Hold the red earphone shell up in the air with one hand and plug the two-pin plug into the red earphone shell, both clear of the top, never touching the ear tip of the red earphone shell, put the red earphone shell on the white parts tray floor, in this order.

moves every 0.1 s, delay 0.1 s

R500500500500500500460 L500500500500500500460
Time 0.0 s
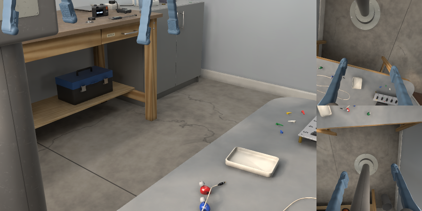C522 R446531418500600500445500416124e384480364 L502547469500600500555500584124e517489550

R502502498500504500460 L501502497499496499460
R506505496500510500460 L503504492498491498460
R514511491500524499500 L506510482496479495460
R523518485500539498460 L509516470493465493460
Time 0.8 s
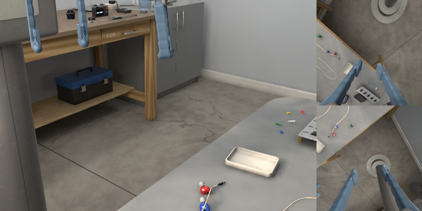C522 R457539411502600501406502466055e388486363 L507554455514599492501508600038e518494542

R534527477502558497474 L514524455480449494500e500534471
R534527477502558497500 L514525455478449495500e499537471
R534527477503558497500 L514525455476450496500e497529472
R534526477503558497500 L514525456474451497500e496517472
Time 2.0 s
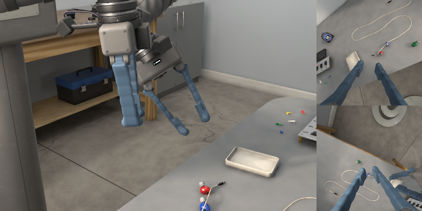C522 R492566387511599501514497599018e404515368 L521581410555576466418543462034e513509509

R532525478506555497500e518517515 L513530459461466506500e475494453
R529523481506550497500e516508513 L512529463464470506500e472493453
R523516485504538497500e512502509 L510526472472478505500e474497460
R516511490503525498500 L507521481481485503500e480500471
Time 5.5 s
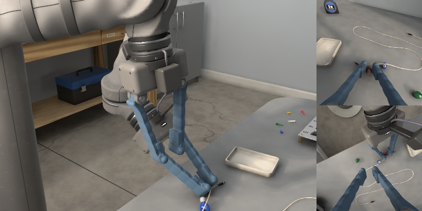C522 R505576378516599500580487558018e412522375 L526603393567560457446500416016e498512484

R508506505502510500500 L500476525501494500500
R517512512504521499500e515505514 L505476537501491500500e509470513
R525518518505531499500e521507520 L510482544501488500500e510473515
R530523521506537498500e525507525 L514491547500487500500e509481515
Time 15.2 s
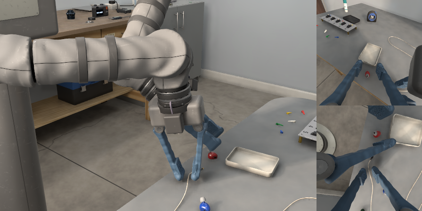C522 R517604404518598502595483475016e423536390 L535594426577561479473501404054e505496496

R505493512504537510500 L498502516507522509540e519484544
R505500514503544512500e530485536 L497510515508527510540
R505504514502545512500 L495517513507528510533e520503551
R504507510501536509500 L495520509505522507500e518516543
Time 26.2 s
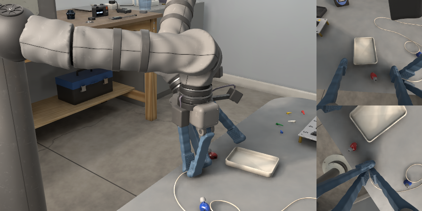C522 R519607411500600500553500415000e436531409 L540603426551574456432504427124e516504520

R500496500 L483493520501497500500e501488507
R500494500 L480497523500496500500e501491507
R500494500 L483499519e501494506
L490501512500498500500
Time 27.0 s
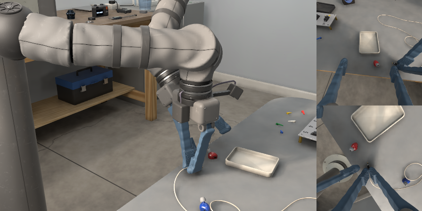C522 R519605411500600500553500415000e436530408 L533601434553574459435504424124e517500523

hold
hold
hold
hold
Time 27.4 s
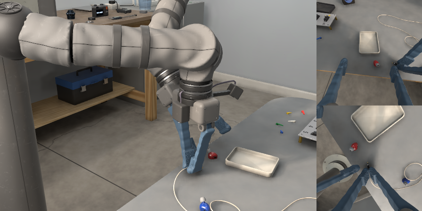C522 R519605411500600500553500415000e436530408 L533601434553574459435504424124e517500523

hold
hold
hold
hold
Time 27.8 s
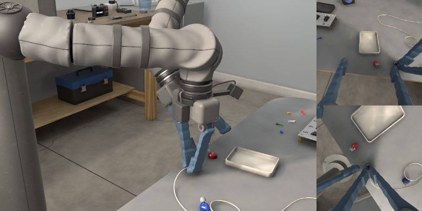C522 R519605411500600500553500415000e436530408 L533601434553574459435504424124e517500523

hold
hold
hold
hold
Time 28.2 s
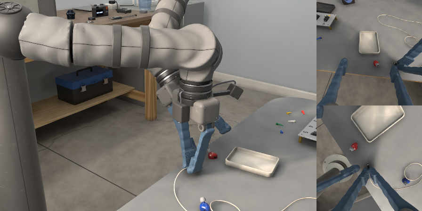C522 R519605411500600500553500415000e436530408 L533601434553574459435504424124e517500523

hold
hold
hold
hold
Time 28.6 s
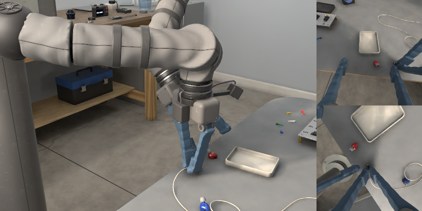C522 R519605411500600500553500415000e436530408 L533601434553574459435504424124e517500523

R499495498503503499500 L500491499506505500500
R497489497506505498500 L500482498512510501500e497477498
R495486495511508497500 L500478496519518503500e495472497
R493486494514510497500 L498481494524523504460e496479496
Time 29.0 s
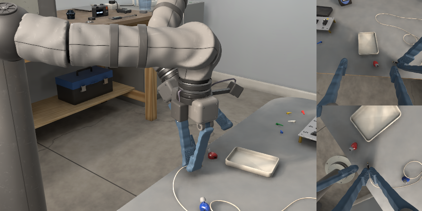C522 R519603410502600504550502413000e435530406 L533598433550578461430510430124e516497522

R492488493517513496500 L497485491526529506460e496488494
R491489492518514496500 L495488488526532507460e495491488
R491490493519514497500 L495490487523535509500
R491491493519513498500 L494492486519536509460
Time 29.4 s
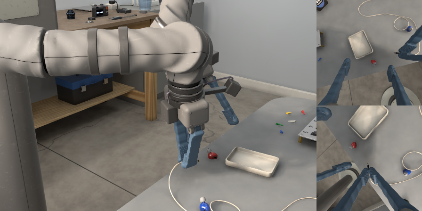C522 R516598408508597522537517409000e428533396 L532593431534590473410522461095e515491520

R491492492520513499500 L493493485515537510460
R491492492520513499500 L493495484511538510460
R491492492520513499500 L493496483506539509460
R491492492519512500500 L493497482501541508463
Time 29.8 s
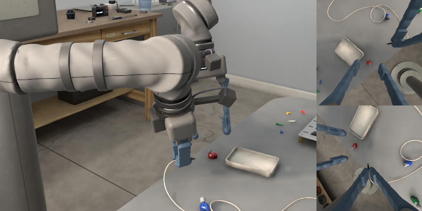C522 R513596405514590541523538410000e422537390 L530591425513597480401514506044e513491514

R491493493519511501500 L492498480495543507500
R492494492519511501500 L492498478490544506500
R493495494518509501500 L491499478483544503500
R494495494516508501500 L491499477478543501500
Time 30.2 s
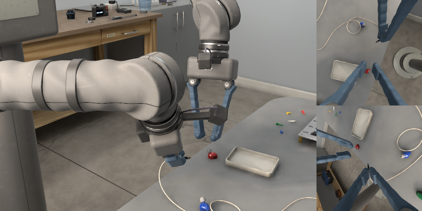C522 R510593403520579558511557419000e417541386 L527590418493596473415508552018e513499513

R495496495512506501500 L491500477472541497500
R496498497509504501500 L491501476469539495500
R497499498505502501500 L490502477467535492500
L490502478466532490500
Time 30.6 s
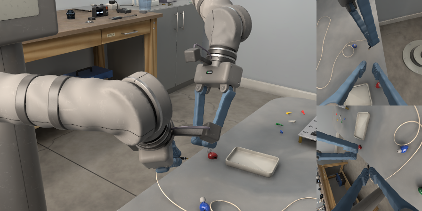C522 R508592401524570567505568427000e414543385 L524590410477584452448531580018e516511518

L489503479467527489500
L488504480469523489500
L487505481475517490500
L487505484482512492500
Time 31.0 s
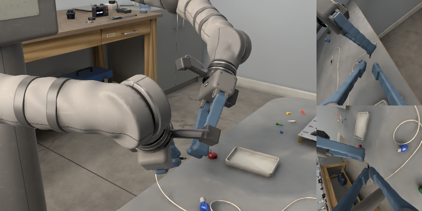C522 R508592401524570568505569428000e414543385 L520591403468566433479564574018e515527524

L490504489489506495500
hold
hold
hold
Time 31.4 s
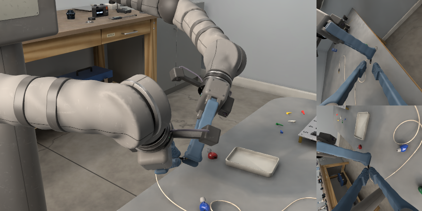C522 R508592401524570568505569427000e414543385 L517592400466559427488574566018e513534524

hold
L498501499500500500492
L497502498
L496502498
L496502498
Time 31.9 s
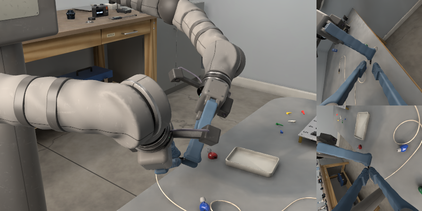C522 R508592401524570568505569427000e414543385 L517593399466559427488574566014e513535524

hold
L498501499
hold
hold
hold
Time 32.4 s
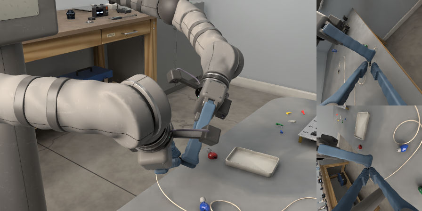C522 R508592401524570568505569427000e414543385 L516593399466559427488574566010e513535524

L500500500500500500490
hold
hold
hold
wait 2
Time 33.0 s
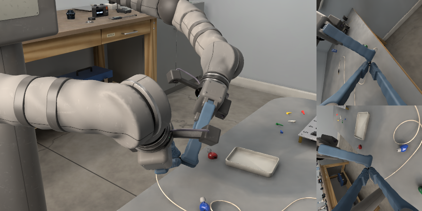C522 R508592401524570568505569427000e414543385 L516593399466559427488574566003e513535524

hold
hold
R500500500500500500510
R500500500500500500505
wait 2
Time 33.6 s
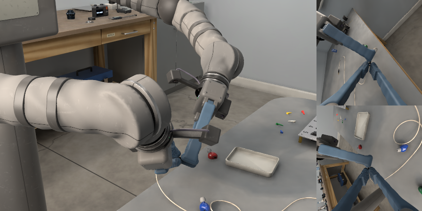C522 R508592401524570568505569427000e414543385 L516593399466559427488574566003e513535524

hold
hold
R501500501499500500500
R502501501498500501500
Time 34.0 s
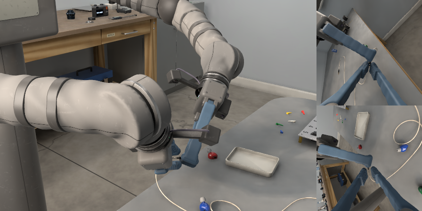C522 R508592401524570568505569427011e414543385 L516593399466559427488574566003e513535524

R503502502497500501500
R503502502497500501500
R503502501
R502501501498500501500
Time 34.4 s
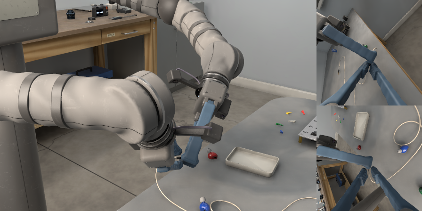C522 R509593402523572566504566425011e415543385 L516593399466559427488574566003e513535524

R501501500
hold
hold
R500501500500500500489
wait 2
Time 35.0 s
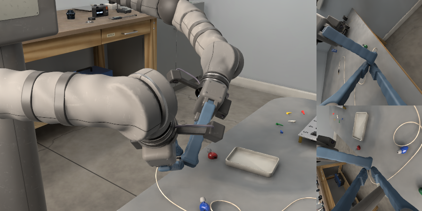C522 R510593402522573564504565424011e416542386 L516593399466559427488574566003e513535524

R500500500
hold
hold
hold
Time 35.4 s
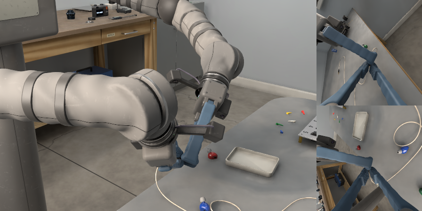C522 R510593402522573565504566425003e416542386 L516593399466559427488574566003e513535524

hold
L500500501500501500510
L500500501500501500506
hold
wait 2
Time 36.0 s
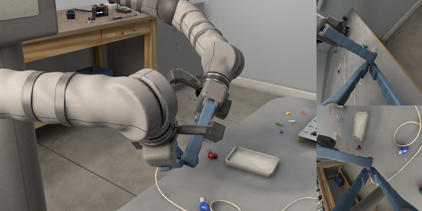C522 R510593402522573565504565425003e416542386 L516593399465559427489574566006e513535523

hold
L501499501
L504499502
L508498505501498502500
L511497508504496504500
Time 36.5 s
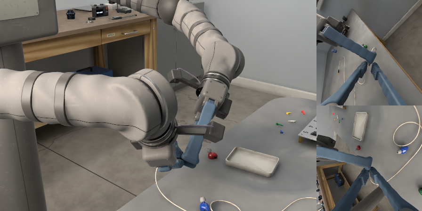C522 R510593402522573564504565425003e416542386 L516593399465559427489574566012e513535524

L514496512510490508522
L515497516518483515500
L515498518524476520500
L513499518527471523500
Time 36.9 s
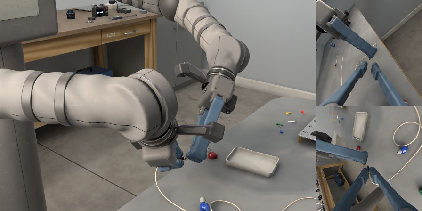C522 R510593402522573565504565425003e416542386 L520592403467563430476566571012e514531525

L511499517527468522500e505464494
L509500517527466521500
L508500516527464520500
L508501516527463518500
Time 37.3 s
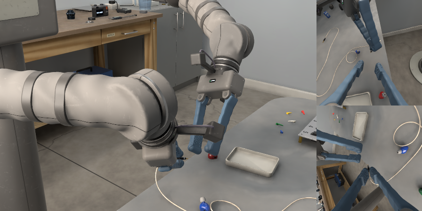C522 R510593402522573565504565425003e416542386 L524592409472575441437532570034e516520524

L507502515526462517500
L507502515525461515500
L505502515524459513500
L506502515523458511500
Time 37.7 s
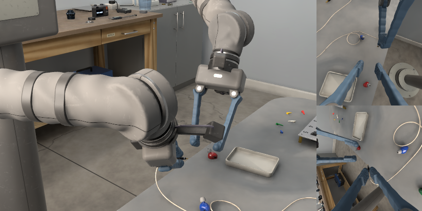C522 R510593402522573565504565424003e416542386 L526592414478586454408498540034e516510519

L505502514522458510500
L505503514521457508500
L504503514520456507500
L504503514520455505500e489479476
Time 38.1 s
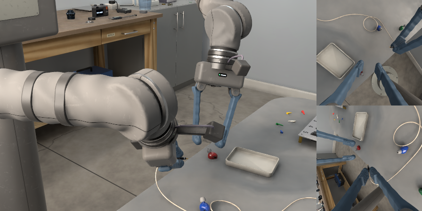C522 R510593402522573565504565424003e416542386 L528593419486594469402482489034e514503514

L504504514519455503500
L504505513518455501500e489490477
L503506513517457499500e491496480
L503507512515460498500e493503483
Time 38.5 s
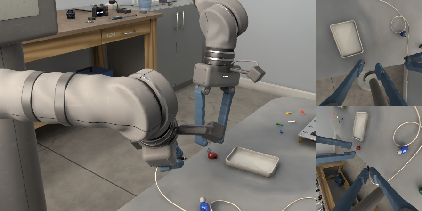C522 R510593402522573565504565425003e416542386 L530595424493599485423485438034e511497506

L502508509512467497500e494506487
L501508507508476497500
L501507504505486498500
hold
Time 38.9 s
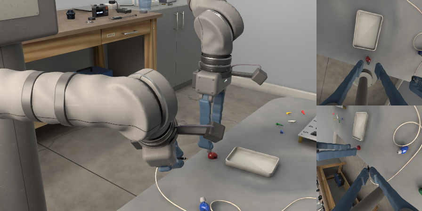C522 R510593402522573564504565424003e416542386 L530597427499600498454498411034e509498502

hold
L500501500
hold
hold
L499504500500500500496
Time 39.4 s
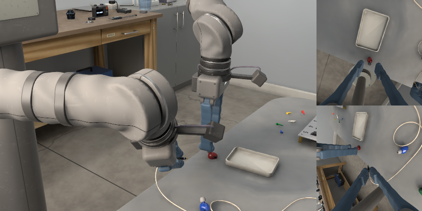C522 R510593402522573565504565425003e416542386 L531598428500600500459500409034e508499500

L499508500
L499513500500499500500
L500517500
L500517500
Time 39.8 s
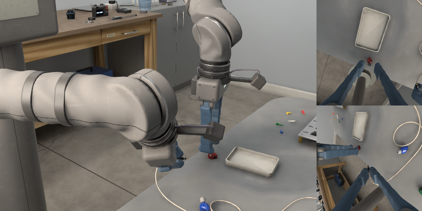C522 R510593402522573565504565425003e416542386 L530600428500600500459500409030e508501500

L500515500
L500511500
L500508500
hold
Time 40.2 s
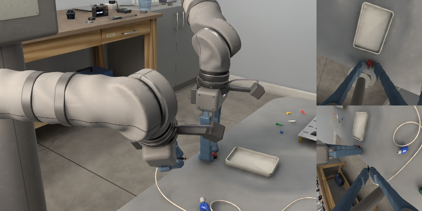C522 R510593402522573565504565425003e416542386 L530606428500600500460500408030e508504499

hold
L501502500500500500490
L501502500500500500490
L501502500500500500490
hold
L500502500500500500475
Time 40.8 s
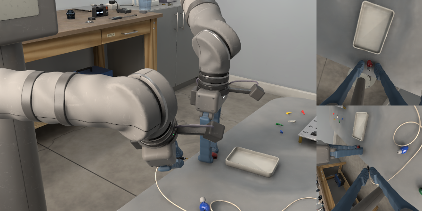C522 R510593402522573565504565425003e416542386 L530606428500600500460500408025e508504499

hold
hold
hold
hold
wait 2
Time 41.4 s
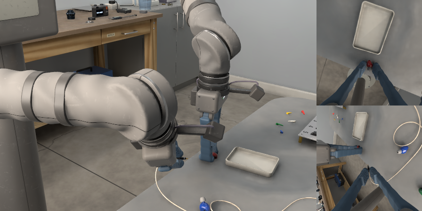C522 R510593402522573565504565425003e416542386 L530606428500600500460500408020e508505499

hold
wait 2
L500497499499501500500
L500492498498504500500
R501499501501501500500 L501486495496510501500
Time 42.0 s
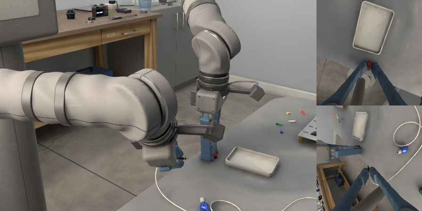C522 R510593402522573565504565425003e416542386 L530606427500600500460500408017e508505499

R501499501501502500500 L501483492493516501500
R502498501502503500500 L502484489490522501500
R502498501502504500500 L502486488488526500500
R502498501503504500500 L502487486487528499500
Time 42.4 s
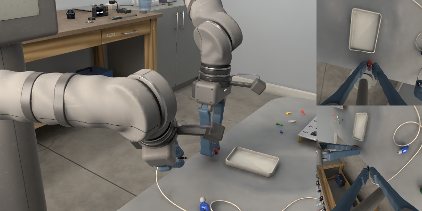C522 R510593402523572565502566425003e415543386 L531601425499600493446494416017e510502503

R502498501503505500500 L502490486486529498500
R503498501503505500500 L502491485486529497500
R503498501503504500500 L502493486485529496500
R503498501503504500500 L502493485485529495500
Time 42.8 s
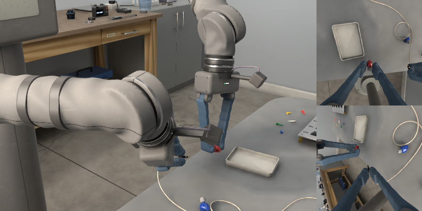C522 R511592402527570566498569427003e414545385 L531598420496598479421484441017e512503509

R503498501503504500500 L501494486485528494500
R503498501502504500500 L501494485485528493500
R503498501503504500500 L501495486484528492500
R503498501503504500500 L502495486484527491500
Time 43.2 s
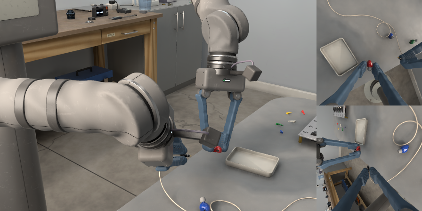C522 R512591403530568567495571430003e413546385 L532595415492593465405482474017e514507514

R503498502503504500500 L501496486484526490500
R504498502503504500500 L500496486484526489500
R504498501503504501500 L500496486484525488500
R505498500503504501500 L500496486483525486500
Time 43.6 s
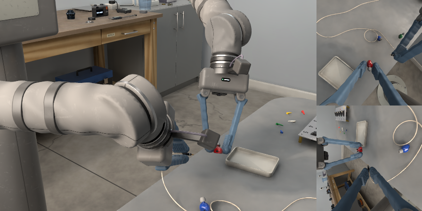C522 R513591403533566567492573432003e412547385 L532594411489587451401492507017e516512519

R505498500503504501500 L500496486483524486500
R505498501503504500500 L498497486483524485500
R505499501503504500500 L498497487483522484500
R505499501502504500500 L498497488484520485500
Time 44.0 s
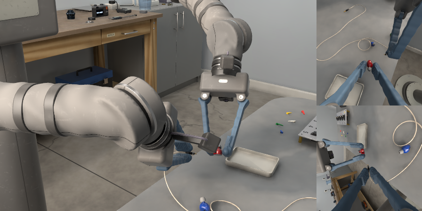C522 R514590403535564568488576436003e412548386 L532593406486578439407512535017e516519522

R506499501502503500500 L497497490485517486500
R506499500502503500500 L496498491488514488500
R506499500 L495499493490511491500
R506499499 L495499496493507493500
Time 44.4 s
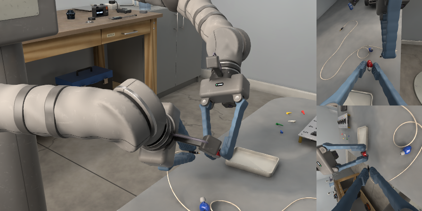C522 R516590404538562568485577438003e413549387 L531592402485569429420534550017e516526525

R505500499501501500500 L495499498496504496500
L496499499498502498500
R502500500
hold
